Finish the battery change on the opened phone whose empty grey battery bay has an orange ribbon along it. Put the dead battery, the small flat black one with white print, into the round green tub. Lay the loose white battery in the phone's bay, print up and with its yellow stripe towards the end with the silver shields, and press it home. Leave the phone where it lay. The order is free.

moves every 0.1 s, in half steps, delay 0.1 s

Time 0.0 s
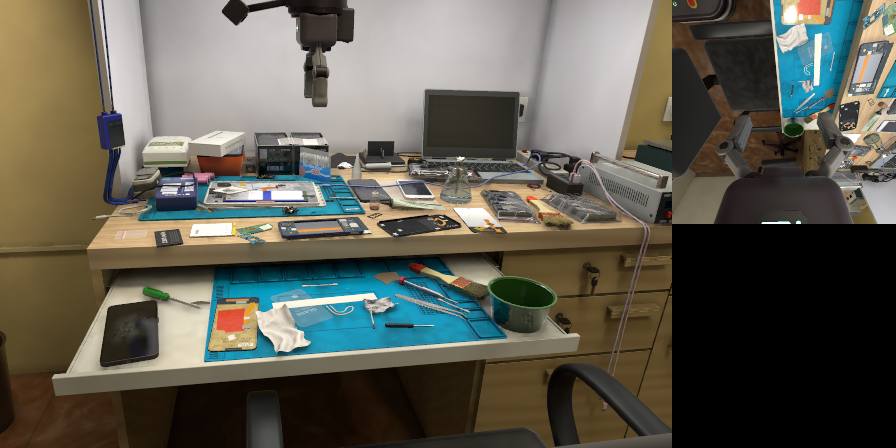C521 R495516403500600500481500598070e486467379

hold
R490500511
R475500531
R458500552
R443500568
R438500575
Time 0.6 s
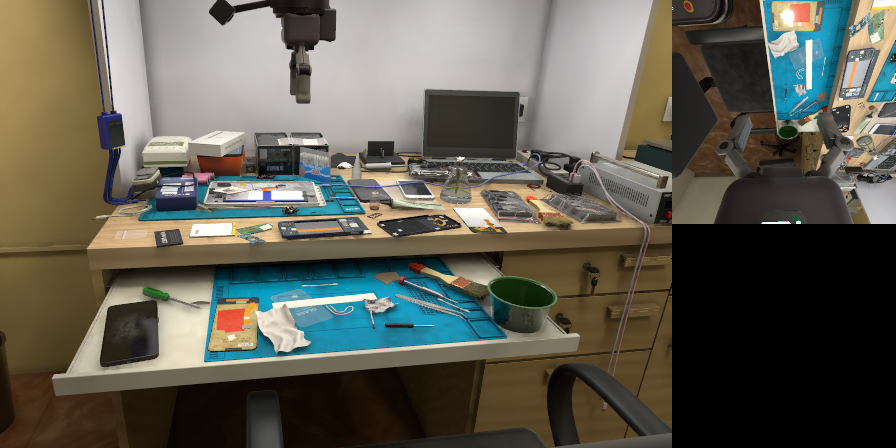C521 R486516413500600500481500598070e479467389

R437500578
R438500577
R438500577
R438500575
R436500576
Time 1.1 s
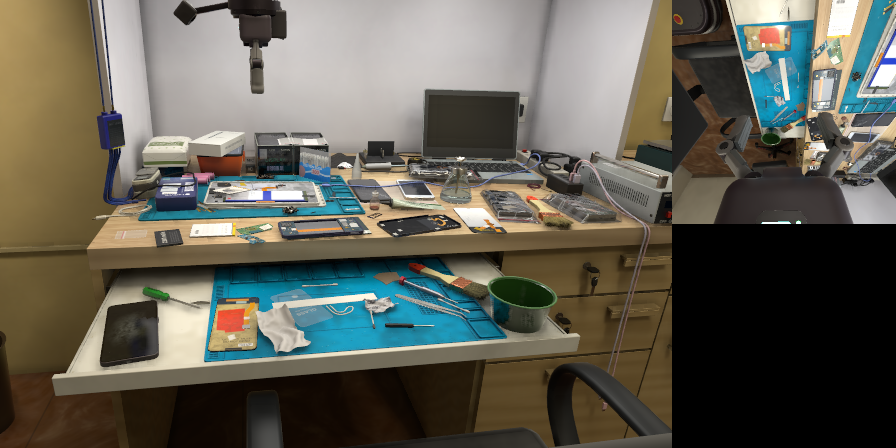C521 R467516436501600500481500598070e465467409

R438500577
R438500577
R437500578
R438500575
R447500566
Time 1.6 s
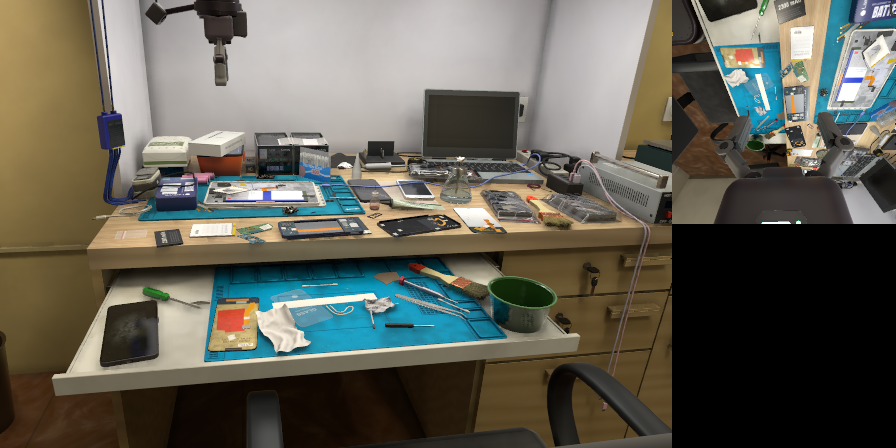C521 R450516457501600500481500598070e450467430

R459500550
R476500529
R490500511
hold
hold
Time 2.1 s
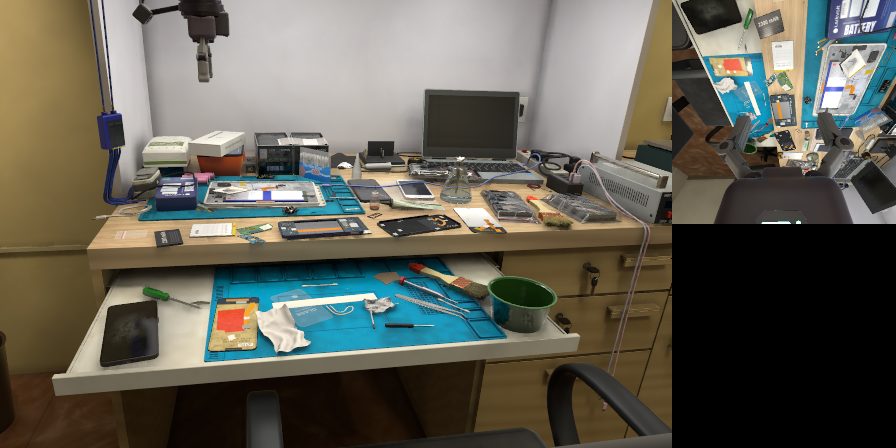C521 R445516462500600500481500598070e445467437

hold
R500506500
R500514500e501514502
R500524500e501524502
R500534500e501534502
R502544499e501540502
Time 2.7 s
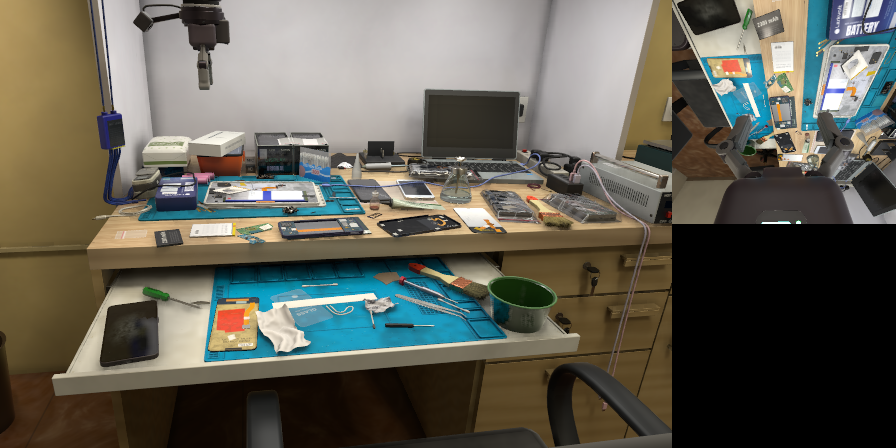C521 R445521462500600500481500598070e445472437

R502550499e501544502
R500558500e501544502
R500558500e501544502
R500556500e501544502
R500558500e501544502
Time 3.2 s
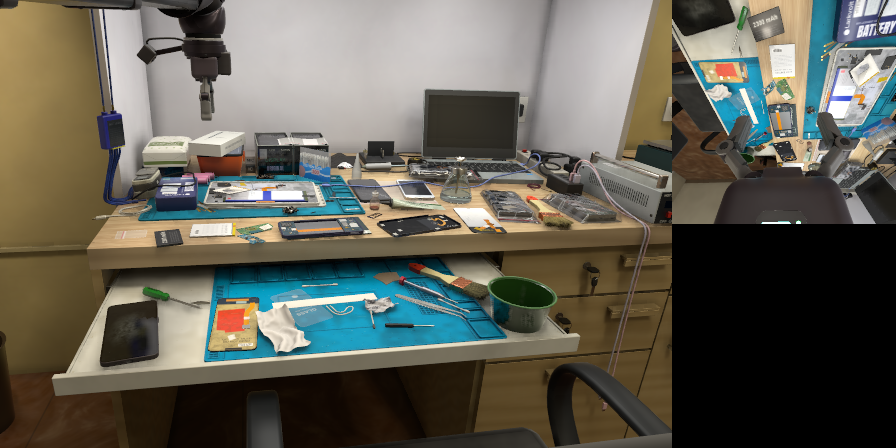C521 R445535462500600500481500598070e445485437

R500556500e501544502
R500556500e501544502
R500556500e501544502
R500556500e501544502
R500558500e501544502
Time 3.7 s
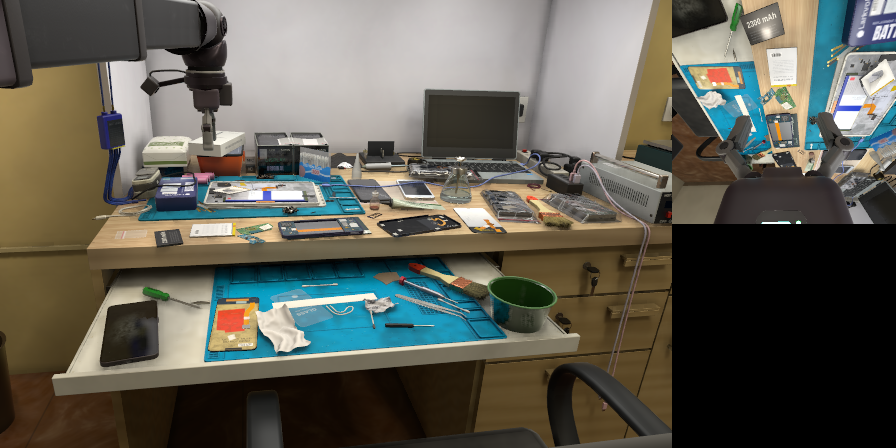C521 R445546462500600500481500598070e445497437

R500558500e501544502
R500556500e501544502
R500558500e501544502
R500558500e501544502
R500558500e501544502
